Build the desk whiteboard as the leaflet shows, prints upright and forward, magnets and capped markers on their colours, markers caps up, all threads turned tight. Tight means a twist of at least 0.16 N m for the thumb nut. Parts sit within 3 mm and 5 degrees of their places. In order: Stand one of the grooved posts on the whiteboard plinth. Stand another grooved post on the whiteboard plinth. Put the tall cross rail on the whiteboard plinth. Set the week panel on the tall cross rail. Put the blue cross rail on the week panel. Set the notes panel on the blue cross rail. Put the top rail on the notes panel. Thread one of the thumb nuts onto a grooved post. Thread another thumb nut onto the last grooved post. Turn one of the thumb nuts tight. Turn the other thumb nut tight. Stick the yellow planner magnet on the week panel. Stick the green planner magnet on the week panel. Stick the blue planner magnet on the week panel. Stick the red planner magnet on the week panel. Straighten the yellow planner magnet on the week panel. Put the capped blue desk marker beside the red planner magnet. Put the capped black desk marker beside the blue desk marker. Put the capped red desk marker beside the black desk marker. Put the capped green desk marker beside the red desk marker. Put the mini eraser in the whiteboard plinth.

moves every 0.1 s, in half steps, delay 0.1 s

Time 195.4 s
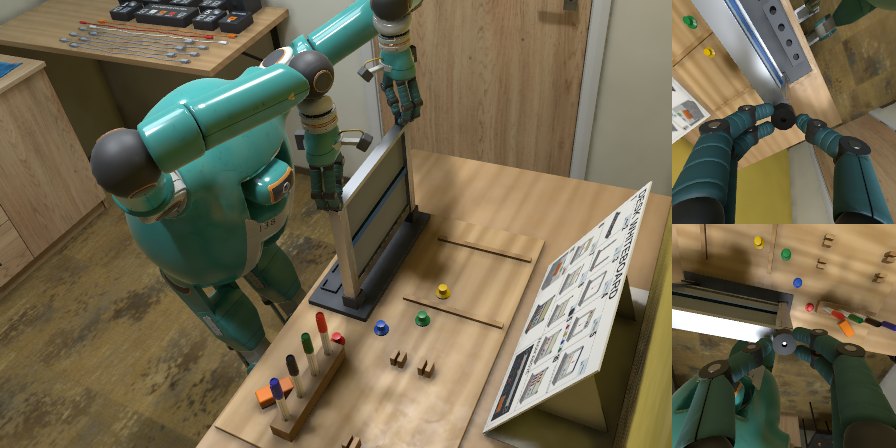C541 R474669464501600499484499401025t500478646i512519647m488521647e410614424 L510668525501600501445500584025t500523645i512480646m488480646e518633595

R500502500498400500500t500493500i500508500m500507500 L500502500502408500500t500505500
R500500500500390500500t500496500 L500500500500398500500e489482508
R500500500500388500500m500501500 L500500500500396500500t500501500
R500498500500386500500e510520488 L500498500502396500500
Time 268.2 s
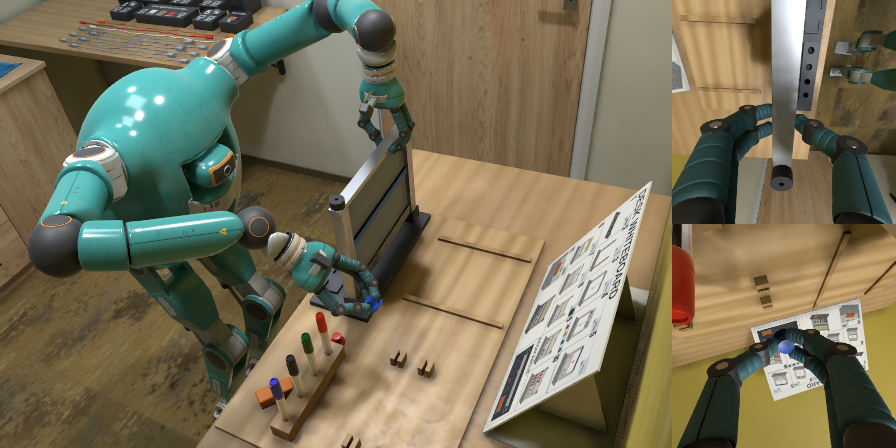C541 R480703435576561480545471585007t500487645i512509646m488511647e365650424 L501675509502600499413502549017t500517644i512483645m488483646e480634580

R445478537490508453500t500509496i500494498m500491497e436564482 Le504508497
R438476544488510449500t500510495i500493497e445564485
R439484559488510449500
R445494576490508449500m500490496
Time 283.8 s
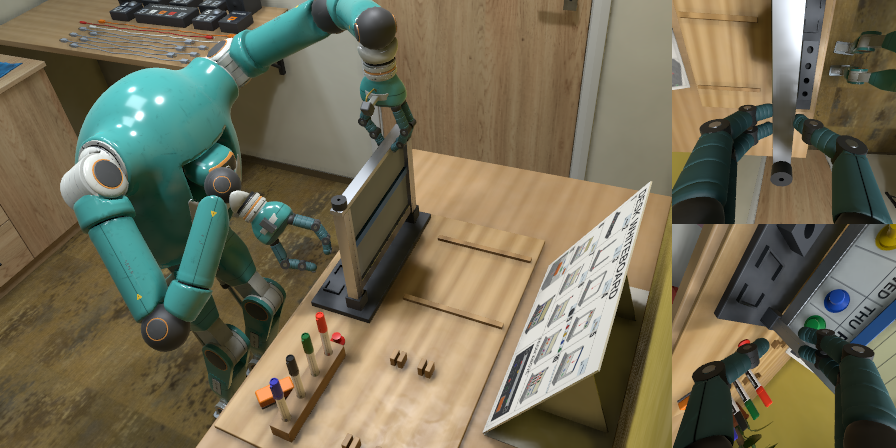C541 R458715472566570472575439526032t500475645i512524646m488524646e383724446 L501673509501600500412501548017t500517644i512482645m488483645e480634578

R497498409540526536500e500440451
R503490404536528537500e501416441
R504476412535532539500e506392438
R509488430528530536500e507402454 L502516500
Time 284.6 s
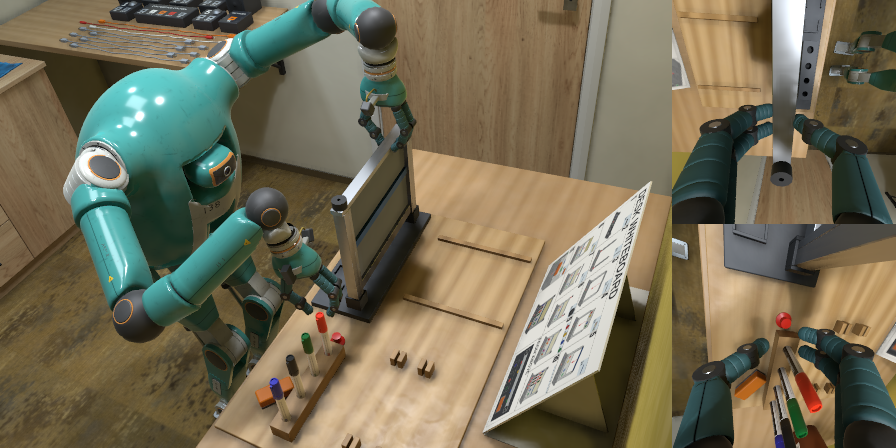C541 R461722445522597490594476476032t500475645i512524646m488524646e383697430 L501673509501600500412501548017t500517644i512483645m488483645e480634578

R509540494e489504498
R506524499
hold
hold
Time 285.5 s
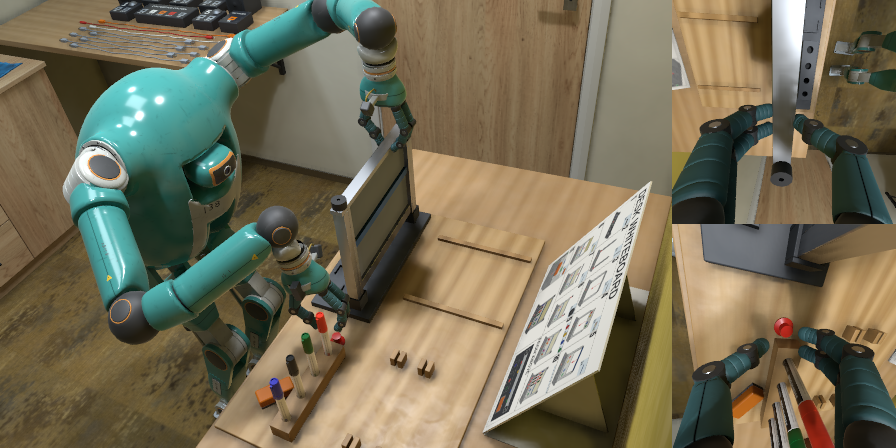C541 R462728444522597490594476476032t500475645i512524646m488524646e382697430 L501673509501600500412501548017t500517644i512482645m488483645e480634578

R506518499t500504499i500496499m500497499 L502514500
R508526499t500501500i500499500m500499500
R510528496500498500500t500504499i500497499m500497499
R510528496t500500501i500500501m500500501
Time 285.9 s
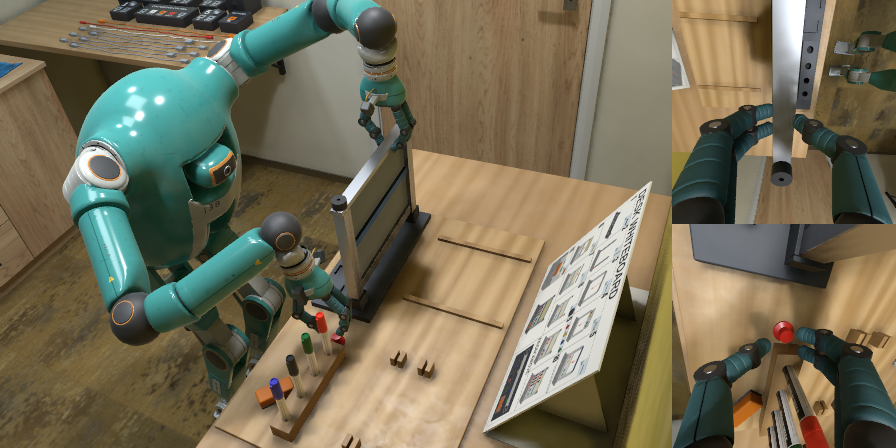C541 R464733444522597490594476476028t500477645i512522646m488522646e382700430 L501673509501600500412501548017t500517644i512483645m488483645e480634578

R506522497t500502500i500498500m500499500
R504516499t500506499i500495499m500496499
R504510499t500499500i500501500m500500501
Rt500498501m500501501
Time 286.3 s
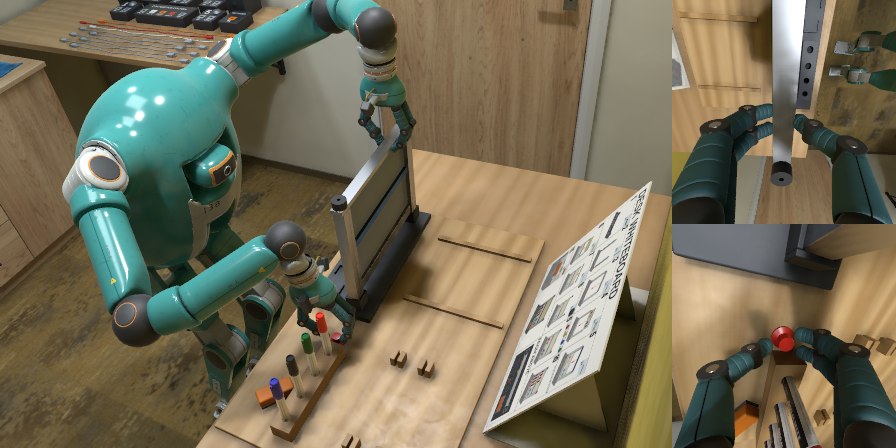C541 R465736444522597490594476477022t500481644i512519646m488520646e382701431 L501673509501600500412501548017t500517644i512483645m488483645e480634578

hold
hold
Rt500504500i500496500m500495500
Rt500505500
Rt500505500m500495500
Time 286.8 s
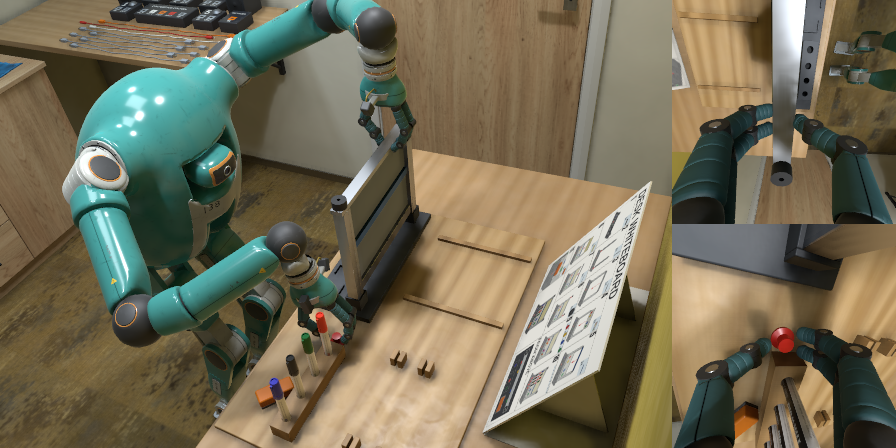C541 R465737444522597490594476477024t500479645i512520646m488520647e382701431 L501673509501600500412501548017t500517644i512483645m488483645e480634578

Rt500505500i500496500m500495500
Rt500505500i500496500m500495500
Rt500505500i500496500m500495500
Rt500505500i500496500m500494500
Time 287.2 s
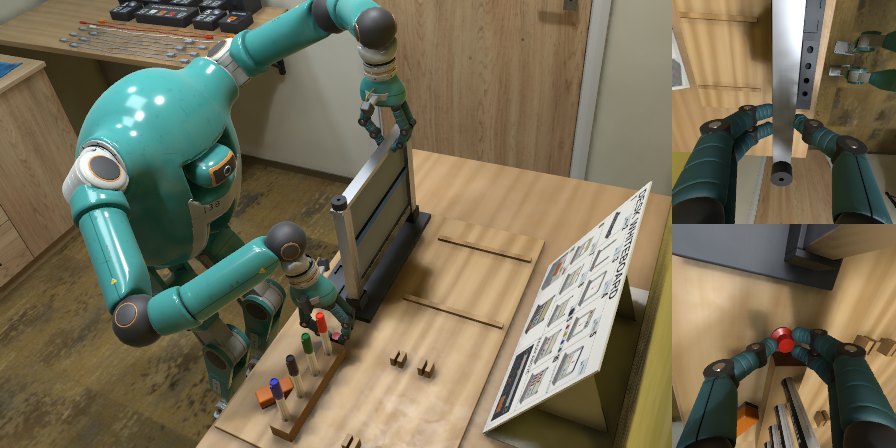C541 R465737444522597490594476477013t500485645i512515646m488514647e382701431 L501673509501600500412501548017t500517644i512483645m488483645e480634578

Rt500499500i500496501m500499500
Ri500496500
Ri500495500
Ri500494500
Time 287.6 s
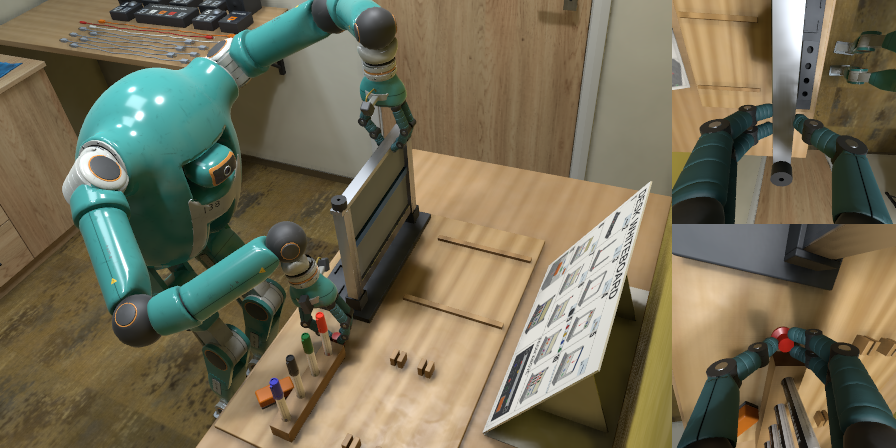C541 R465736444522597490594476477011t500485646i512511647m488514647e382701431 L501673509501600500412501548017t500517644i512483645m488483645e480634578

Rt500501500m500500499
Rt500503499i500499499m500497499
Rt500507498i500498498m500494498
Rt500508497i500497498m500493498
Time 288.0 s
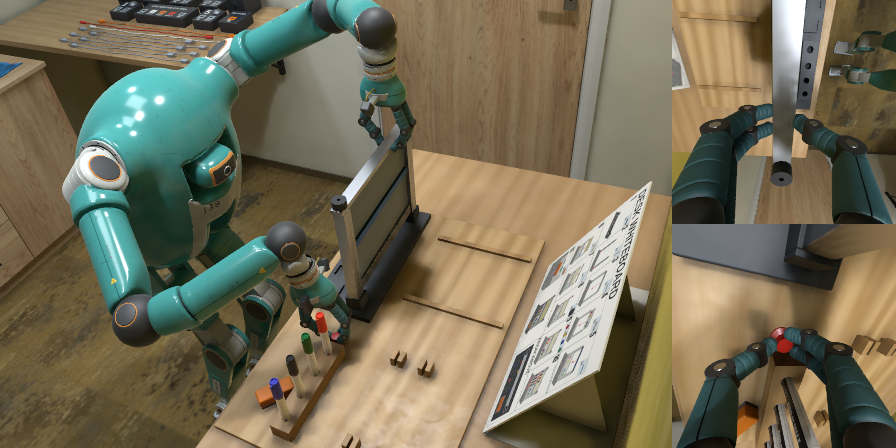C541 R465736444522597490594476477009t500485646i512508647m488513647e382701431 L501673509501600500412501548017t500517644i512483645m488483645e480634578

Rt500508497i500495498
hold
Rm500493498
hold
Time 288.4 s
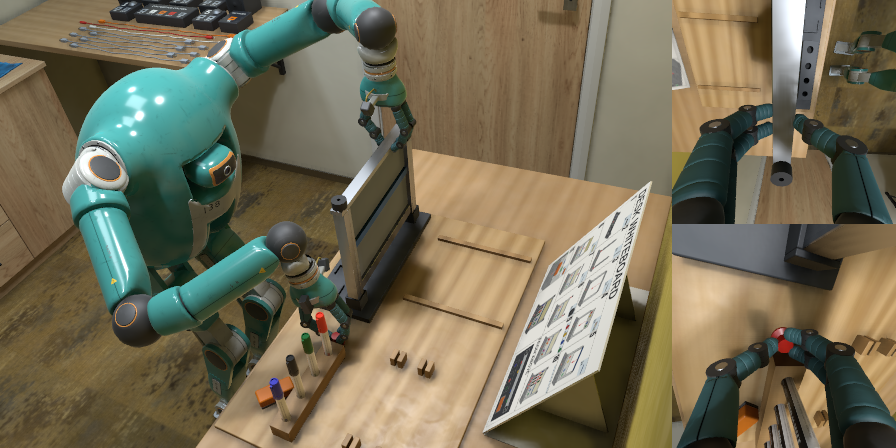C541 R465737444522597490594476477007t500486645i512508646m488512647e382701431 L501673509501600500412501548017t500517644i512483645m488483645e480634578

hold
Rt500504499i500498499m500497499
Rt500501500i500501500m500501500
Rt500498500i500502500m500502500
Rt500497500i500503500m500503500
hold
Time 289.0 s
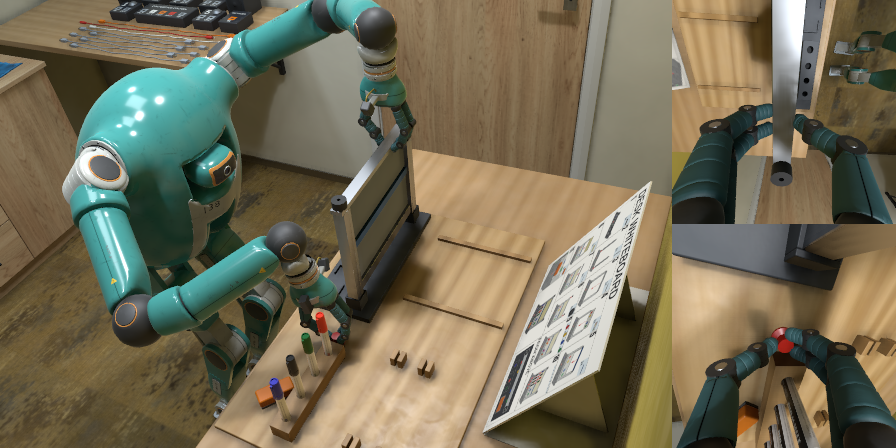C541 R465736444522597490594476477011t500484646i512510646m488514647e382701431 L501673509501600500412501548017t500517644i512483645m488483645e480634578

hold
R502504500t500501500i500504500
R502506500
R500506500
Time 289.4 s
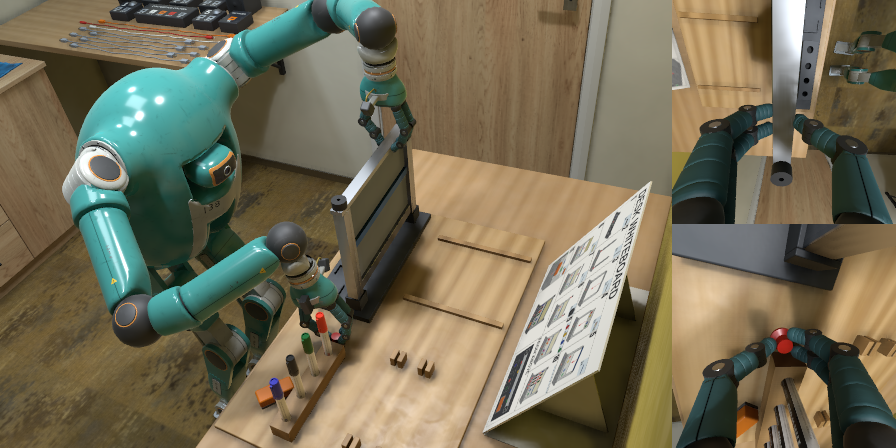C541 R465737444522597490594476477013t500484646i512513646m488515647e382701431 L501673509501600500412501548017t500517644i512483645m488483645e480634578

hold
hold
Rt500499500
R502502498
hold
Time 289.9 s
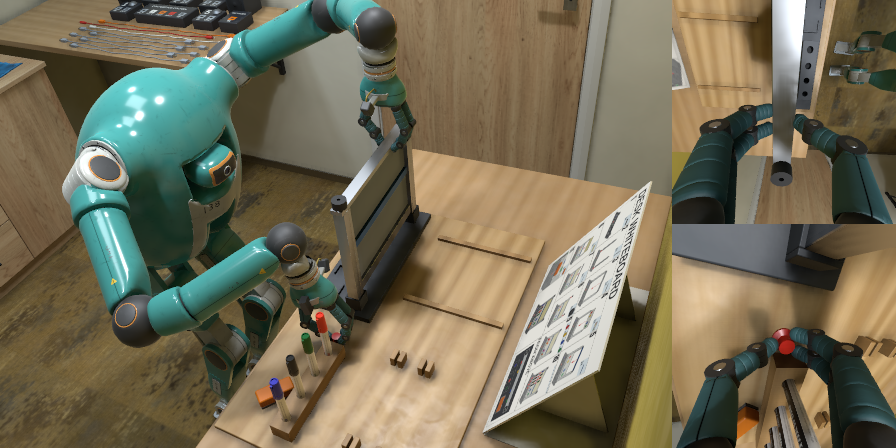C541 R465737444522597490594476477013t500485645i512514646m488516647e382701431 L501673509501600500412501548017t500517644i512483645m488483645e480634578

Rt500498500
hold
hold
Rt500503500i500496500m500495499
Rm500494499
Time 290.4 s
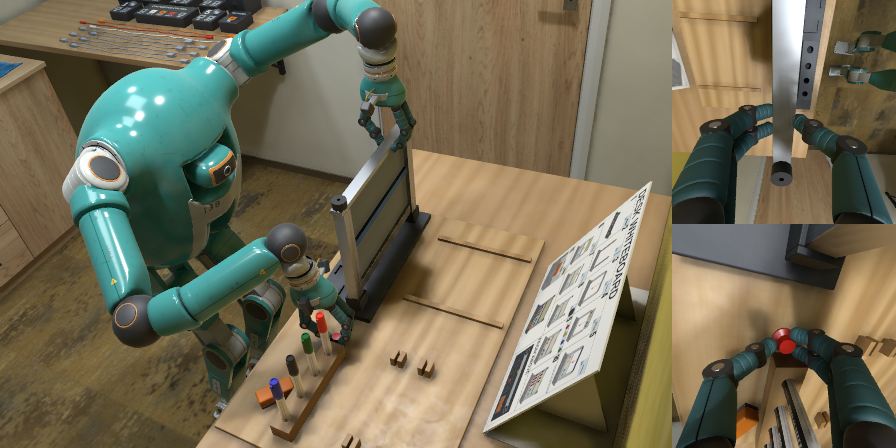C541 R465737443522597490594476477015t500483645i512514646m488516647e382701431 L501673509501600500412501548017t500517644i512483645m488483645e480634578

Rt500504500i500495500
Rt500504500i500495500m500500499
Rt500499500i500495500m500501500
Rt500502499i500499499m500497499
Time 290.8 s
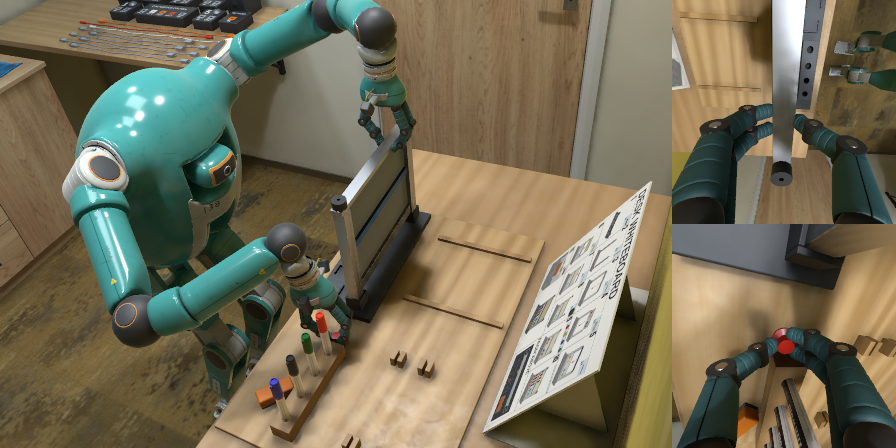C541 R465737443522597490594476477009t500486646i512510647m488514647e382701431 L501673509501600500412501548017t500517644i512483645m488483645e480634578

Rt500506498i500496498m500493498
Rt500508497m500492498
Ri500496498m500494498
Ri500495498m500493498
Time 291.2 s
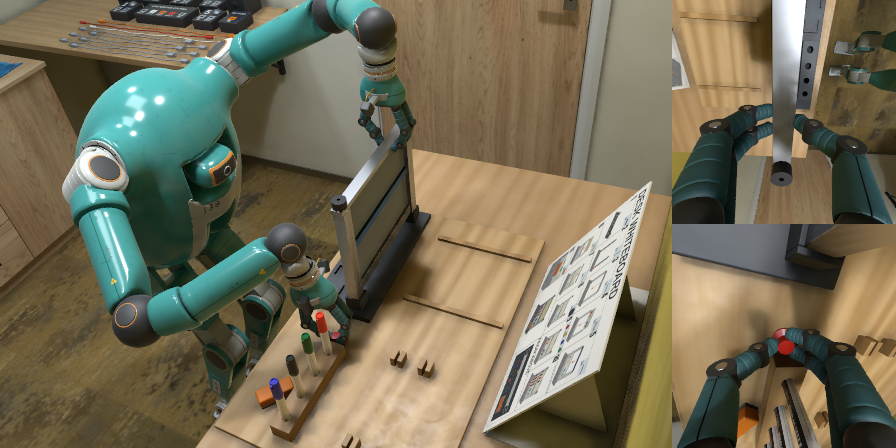C541 R465737443522597490594476477007t500487645i512509646m488512647e382701431 L501673509501600500412501548017t500517644i512483645m488483645e480634578

Rt500507497
hold
Rt500508497i500495498
R500500500m500492497
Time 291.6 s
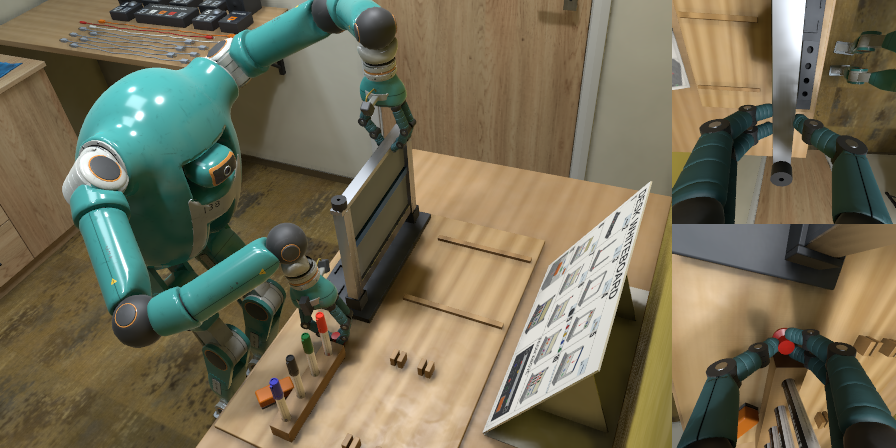C541 R465737443522597490594476477007t500487645i512509646m488512647e382701431 L501673509501600500412501548017t500517644i512483645m488483645e480634578

R498486502
R495468505i500494498
R485444519496492499500
R474428537489480496500t500509497e488448478 Li500525488m500522491
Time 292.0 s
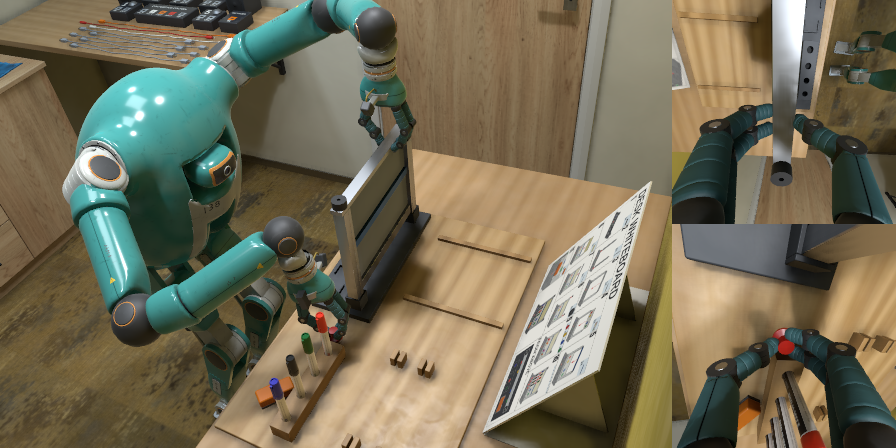C541 R463730446523597489595476479006t500487645i512509646m488512647e382699430 L501673509501600500412501548017t500517644i512483645m488483645e480634578

R467434558482464491500e484448476
R469452574476452490500t500510496i500494497m500491497e492466487
R485468581470448491500e514462498
R503472581464450492500e538462508
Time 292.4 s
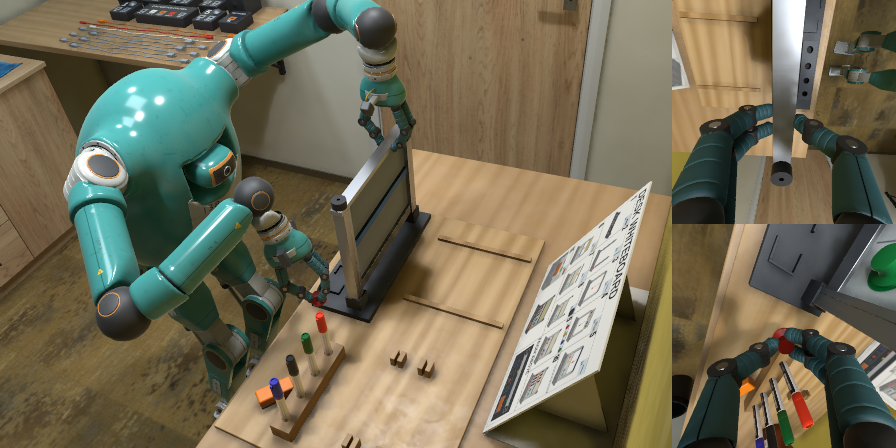C541 R457718461535592481593468516006t500487645i512509646m488512647e381688427 L501673509501600500412501548017t500517644i512483645m488483645e480634578

R517480580463452494500e558462519
R525482581461452494500e569460525 L502516500
R529482580461452494500e572452533
R533484580461452496500e573452541
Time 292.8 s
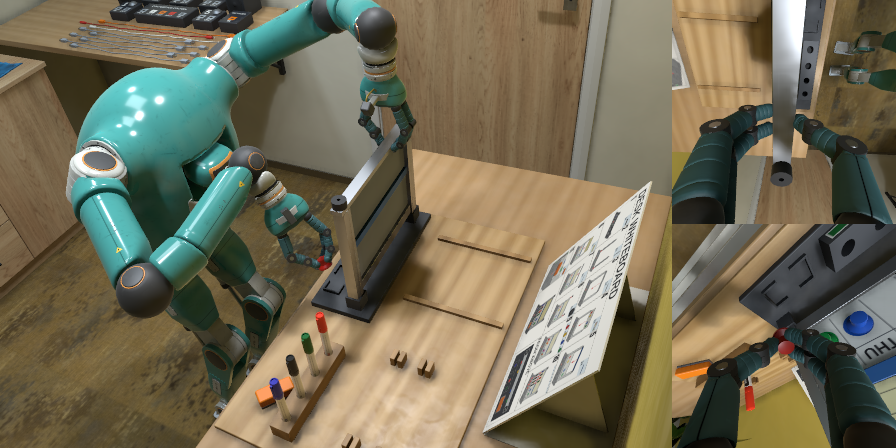C541 R462714478548582469578475558006t500487645i512509646m488512647e396679432 L501673509501600500412501548017t500517644i512483645m488483645e480634578

R535486577459454497500e573462551 L502514500
R535490577459456495500e570474556
R537490577457454495500
R535492575455456495500
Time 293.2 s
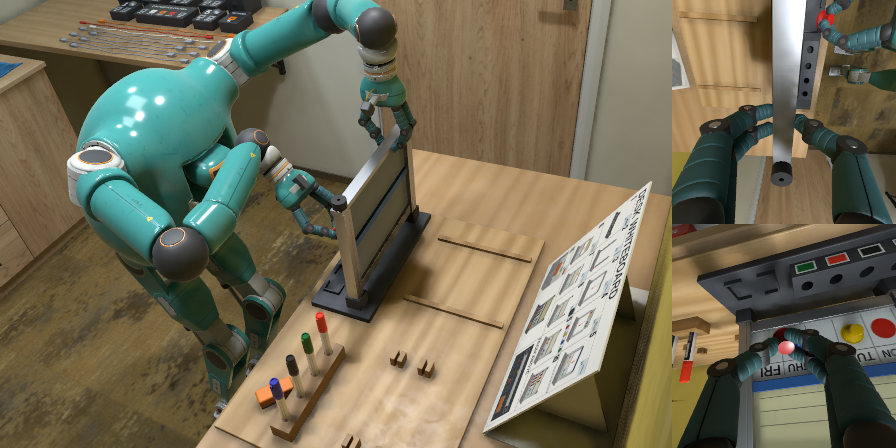C541 R470711495563569464552498586006t500487645i512509646m488512647e412672444 L501673509501600500412501548017t500517644i512483645m488483645e480634578

R532496572455458495500
R529504568455458497500
R525514565453462497500
R519522558449466496500
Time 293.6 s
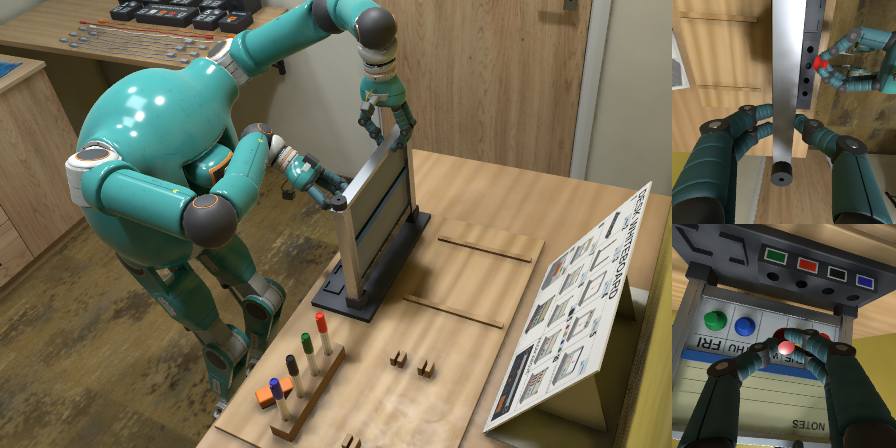C541 R477711510576554463524530593006t500487645i512509646m488512647e423668458 L501673509501600500412501548017t500517644i512483645m488483645e480634578

R518526550445470497500
R517526542445474499500
R518522534441478499500e529480576
R521516527441480499500e523478577
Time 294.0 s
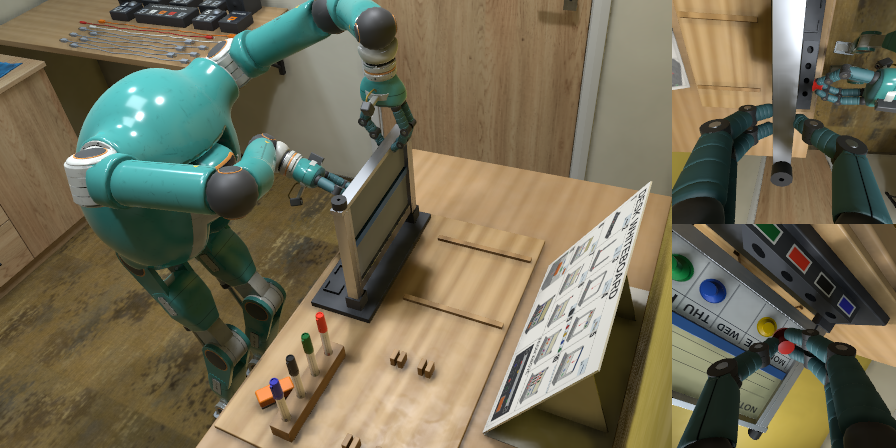C541 R481716519584536460506567574006t500487645i512509646m488512647e430665474 L501673509501600500412501548017t500517644i512483645m488483645e480634578

R524510522443484499500
R527508518443486499500
R534506511449486498500
R539504502459488499500
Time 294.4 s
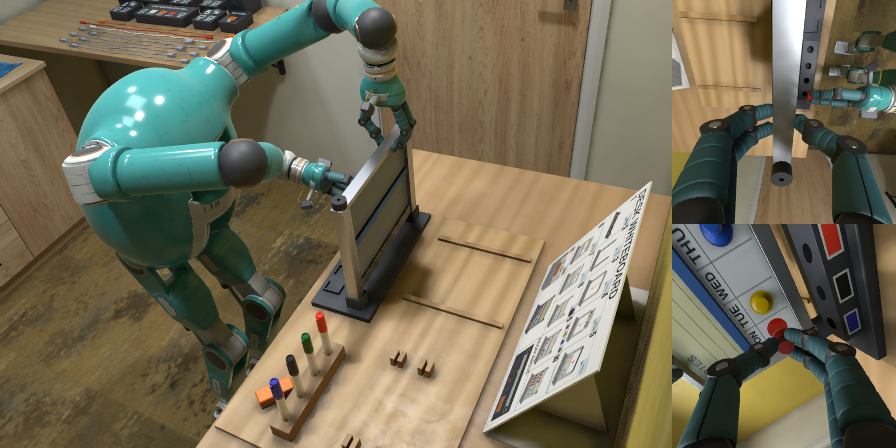C541 R487717523590517459500592539006t500487645i512509646m488512647e434661488 L501673509501600500412501548017t500517644i512483645m488483645e480634578

R534502495476494500500
R525500490490498502500
R513502494
hold
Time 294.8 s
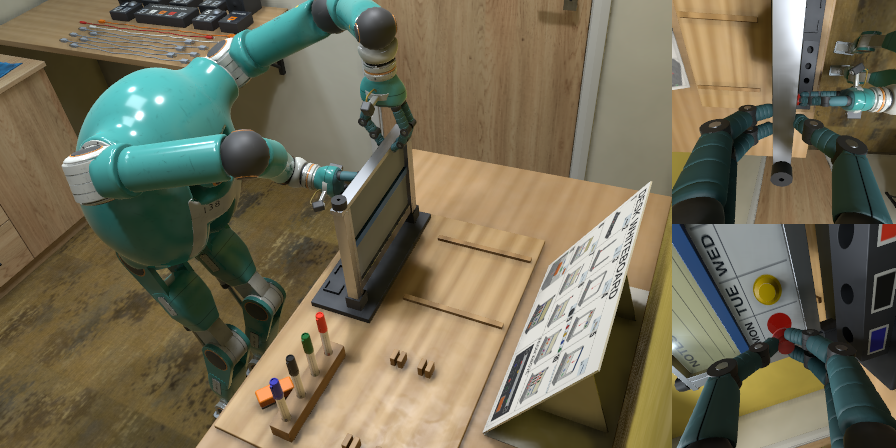C541 R493717522591512460499596528006t500487645i512509646m488512647e434660490 L501673509501600500412501548017t500517644i512483645m488483645e480634578

hold
R500500500500500500500
Ri500495498m500490496
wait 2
R497502494500494498500
R492502489497490494500
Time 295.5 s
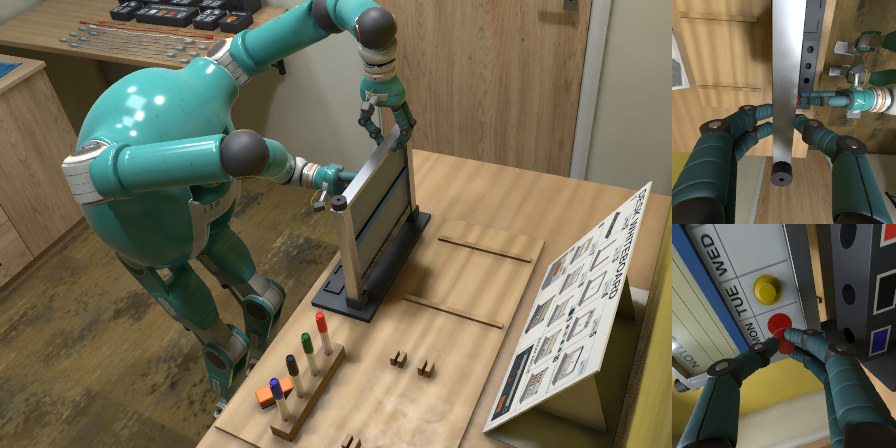C541 R492717522591512460499596528006t500487645i512509646m488511647e434660489 L501673509501600500412501548017t500517644i512483645m488483645e480634578

R494500491497492496500
hold
hold
R502502500
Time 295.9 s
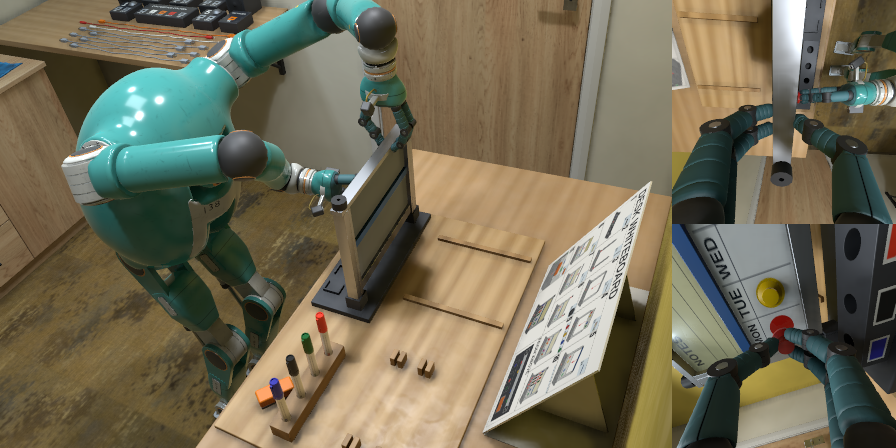C541 R491717521593510465500596526006t500487645i512509646m488511647e433659488 L501673509501600500412501548017t500517644i512483645m488483645e480634578

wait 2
R541502479
R573504460e497496482
R546502472
R507500495i500494498m500492497
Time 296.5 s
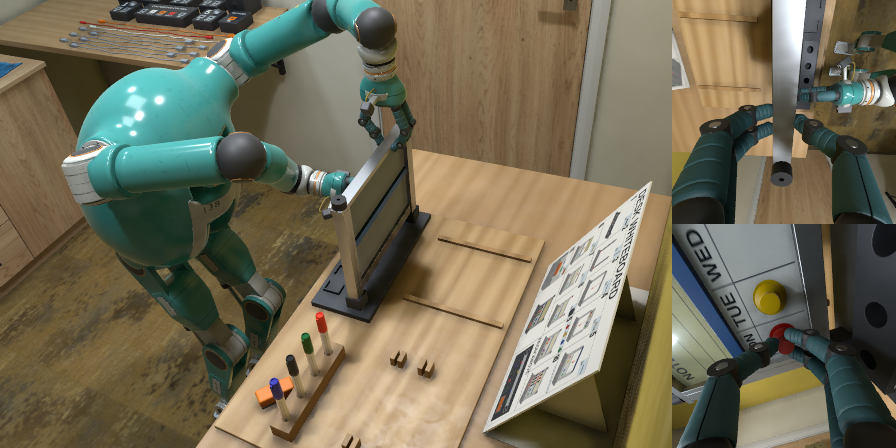C541 R499717517593510465500596527006t500487645i512508645m488512647e433659486 L502673509502600500412501548017t500517644i512482645m488482645e480634578

R504500497
R502500498
Rm500490496
hold
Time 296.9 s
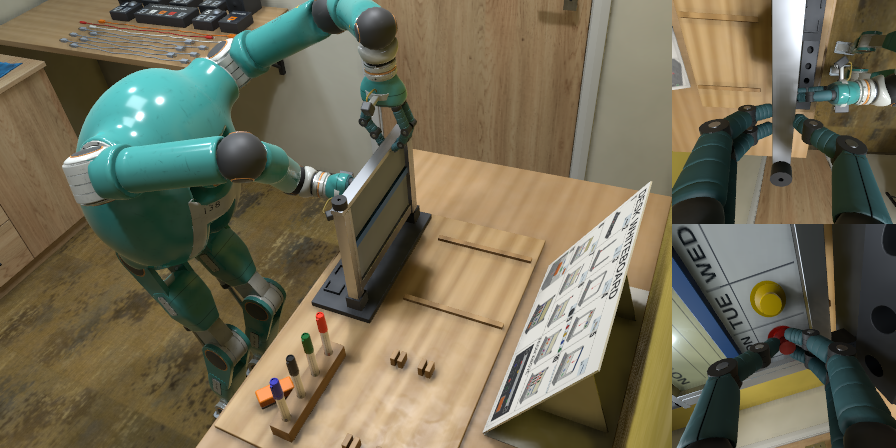C541 R499717517593510465500596527006t500488645i512508646m488512647e433658486 L501673509501600500412501548017t500517644i512482645m488482645e480634578

hold
R502500498
R500500500
hold
R500500500
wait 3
R500500500
hold
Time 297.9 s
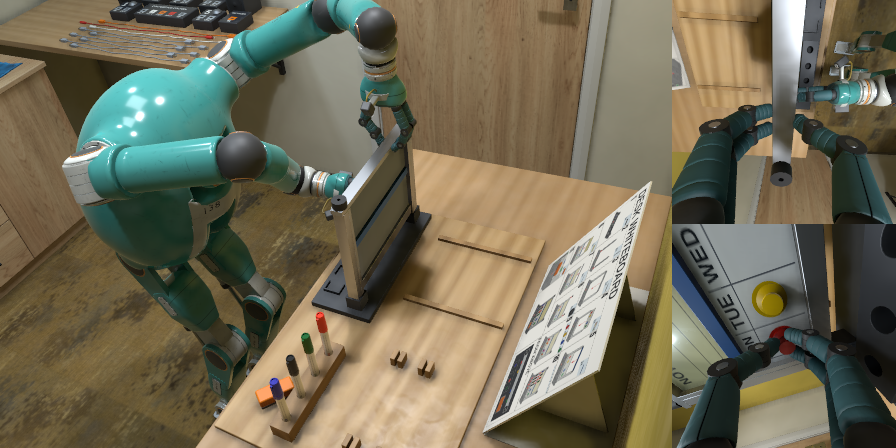C541 R499717517593510465500596527005t500488645i512509646m488513647e433658486 L501673509501600500412501548017t500517644i512482645m488483645e480634578

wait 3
R500500500
hold
hold
R500502500
hold
R498500500
hold
hold
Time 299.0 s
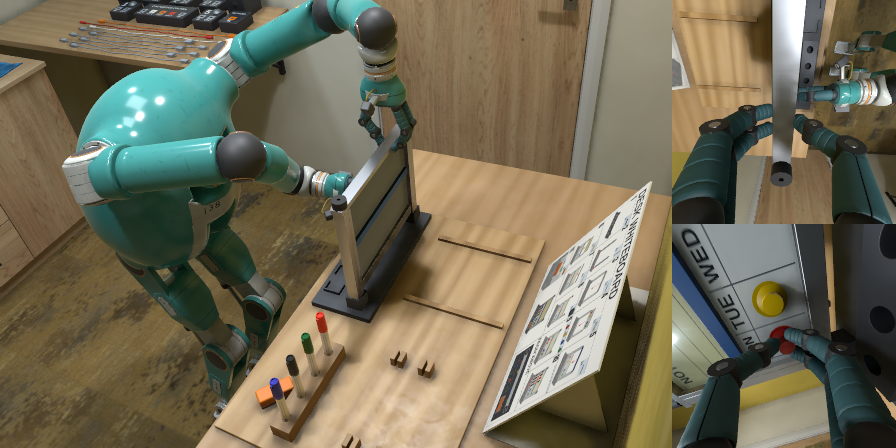C541 R499717517593510465500596527007t500487645i512509646m488513647e433658486 L501673509501600500412501548017t500517644i512482645m488483645e480634578

Rt500506498i500495498m500492497
R500502500t500502499i500498499m500497499
Rt500499500i500501500m500501500
Rt500498500i500502500m500502500
Rt500497500i500504500m500504500
Rt500496500i500505500m500504500
Rt500492500i500511500m500507499
R502500500t500494500i500509500
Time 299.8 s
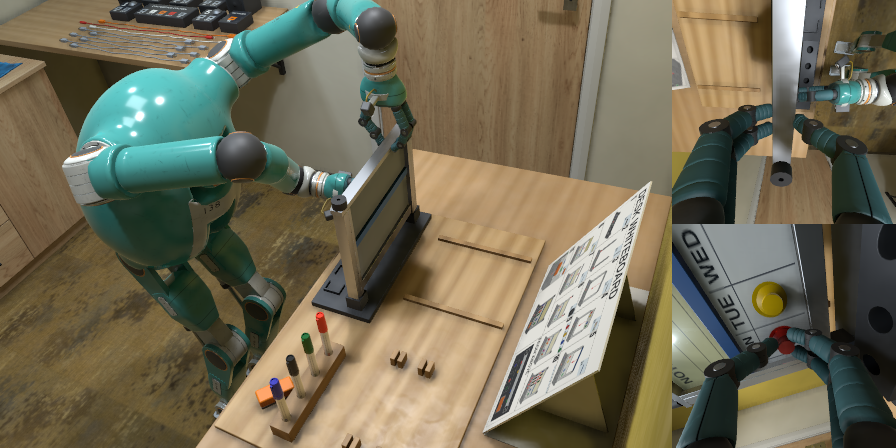C541 R498717517593510465500596527015t500483645i512513646m488517647e433659486 L501673509501600500412501548017t500517644i512482645m488483645e480634578

Rm500503499
Rm500501500
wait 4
Rt500499500
hold
hold
hold
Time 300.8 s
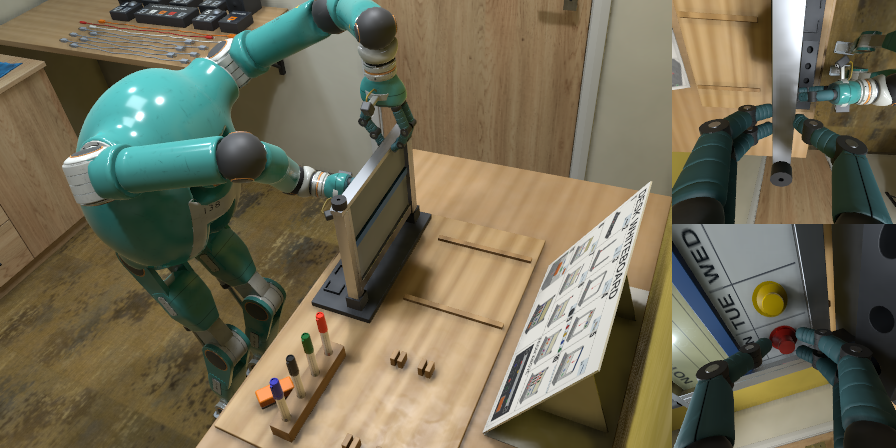C541 R499717517593510465500596527027t500477645i512521646m488521647e433658486 L501673509501600500412501548017t500517644i512482645m488483645e480634578

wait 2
R494500503
R483500509
R471500507498502500500
R459500497494504501500
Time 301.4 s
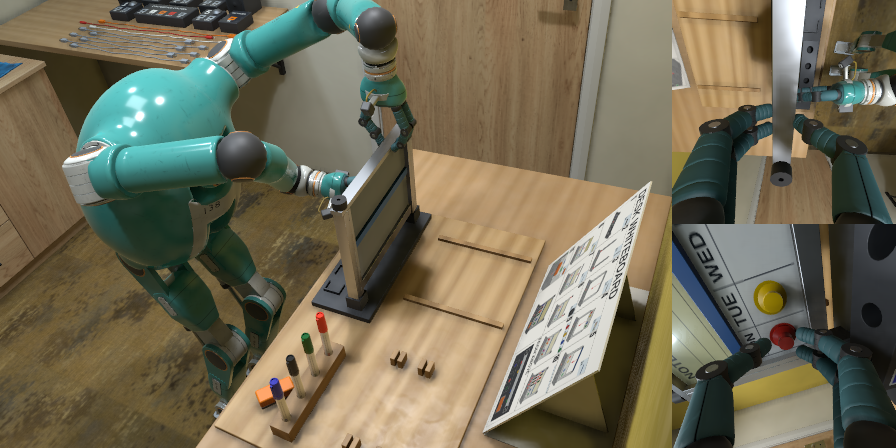C541 R495717518593510464500597526027t500477645i512521646m488521647e433658487 L501673509501600500412501548017t500517644i512482645m488483645e480634578

R459500482488506504500
R468502465485510505500
R479502461487510504500
R490502473492506501500
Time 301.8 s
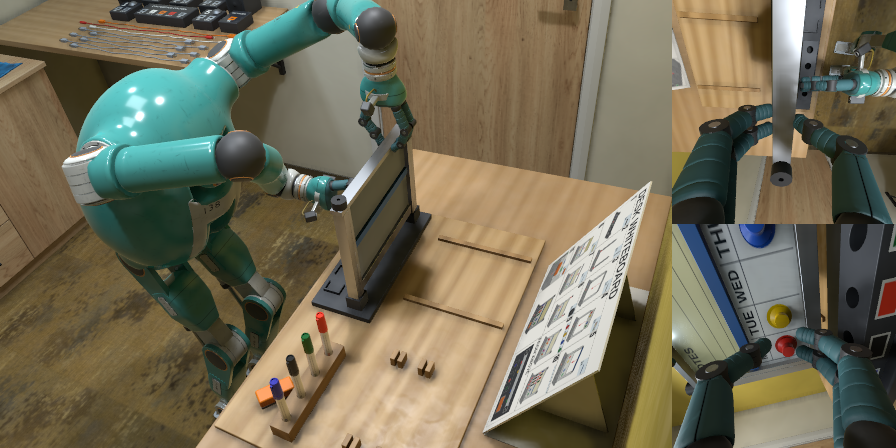C541 R487717513591509458498598517027t500477645i512521646m488521647e433658486 L501673509501600500412501548017t500517644i512482645m488483645e480634578

R495500485496504501500
hold
hold
hold
R506502497498500500500
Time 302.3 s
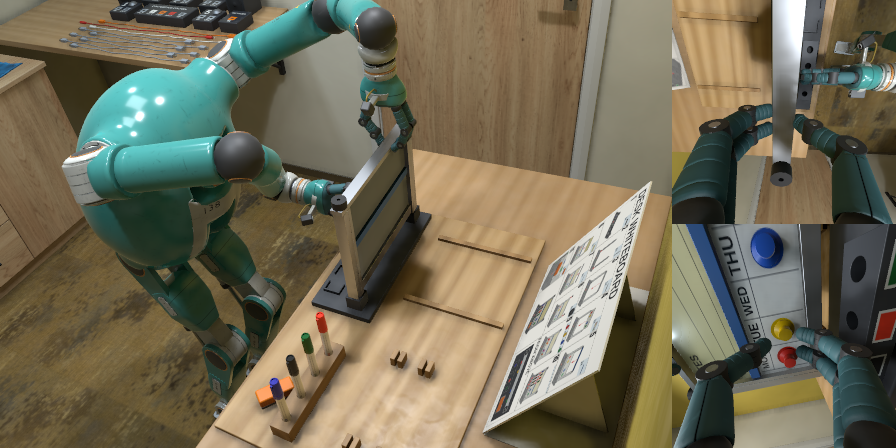C541 R486717510589508456498599515027t500477645i512521646m488521647e433657485 L501673509501600500412501548017t500517644i512482645m488483645e480634578

R513500492
R522498484e497488496
R525498480498502500500
R521498482
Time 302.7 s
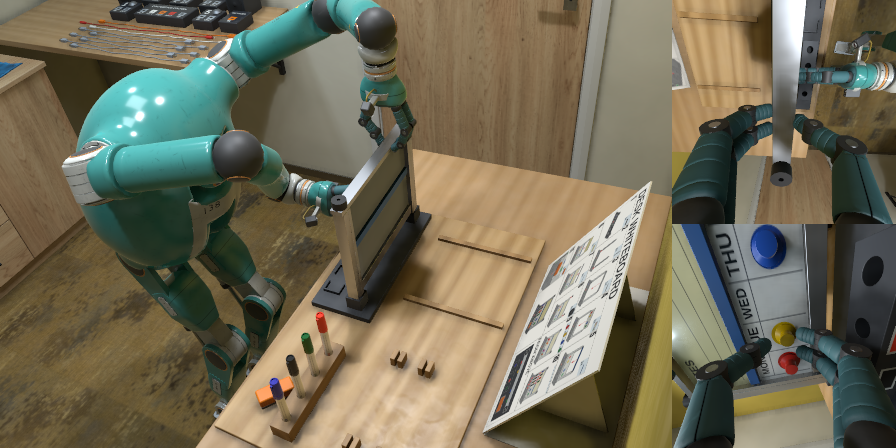C541 R490717507589507455498599513027t500477645i512521646m488521647e432656484 L501673509501600500412501548017t500517644i512482645m488483645e480634578

R515500490
R509500494
hold
hold
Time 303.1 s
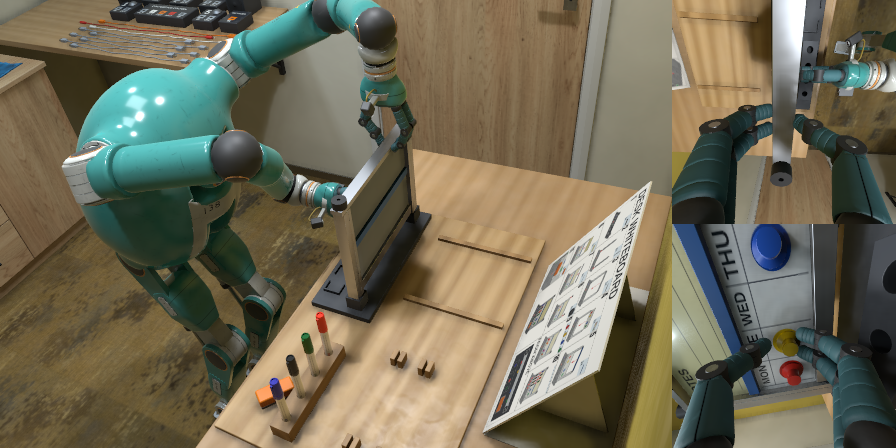C541 R492716505589508455498599513027t500477645i512521646m488521647e432656483 L501673509501600500412501548017t500517644i512482645m488483645e480634578

hold
R503498504m500501500
R505496507
R505496505
R502498502
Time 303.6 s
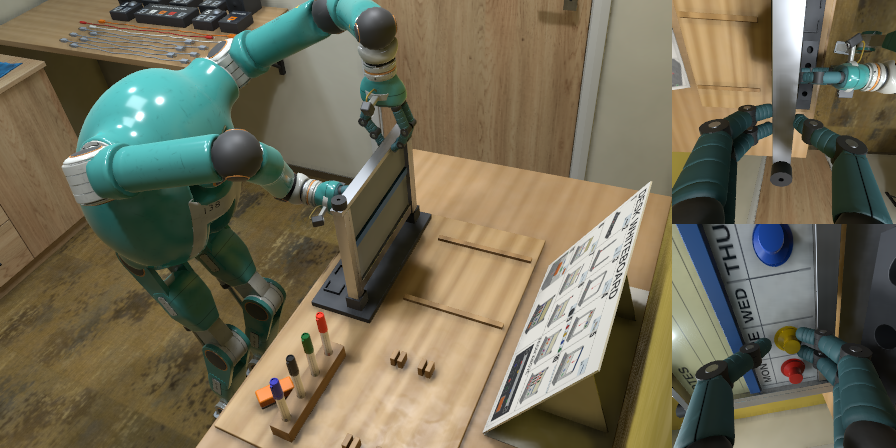C541 R493716506589507455498599513027t500477645i512521646m488522647e432655484 L501673509501600500412501548017t500517644i512482645m488483645e480634578

R500496500m500499500
R500496500m500499500
R502498500
R502498500
